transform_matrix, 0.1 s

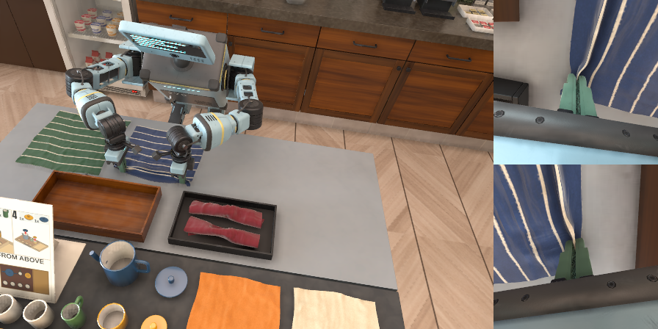R 645 -118 14, 1 1 -100, 100 1 1, 3. L 654 116 14, 0 0 -100, -100 -1 0, 2. Base. Camera 1462 382 1010, -68 -3 -73, -13 99 9
right matrix: -0.007 1.000 0.009 0.645 1.000 0.007 0.010 -0.118 0.010 0.009 -1.000 0.014; gripper: 0.003
left matrix: 0.009 -1.000 -0.005 0.654 -1.000 -0.009 0.003 0.116 -0.003 0.005 -1.000 0.014; gripper: 0.002
base: 0.000 0.000 0.000

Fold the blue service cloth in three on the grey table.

right matrix: -0.007 1.000 0.011 0.645 1.000 0.007 0.006 -0.118 0.006 0.011 -1.000 0.014; gripper: 0.000
left matrix: 0.009 -1.000 0.003 0.654 -1.000 -0.009 0.009 0.117 -0.009 -0.003 -1.000 0.013; gripper: 0.000
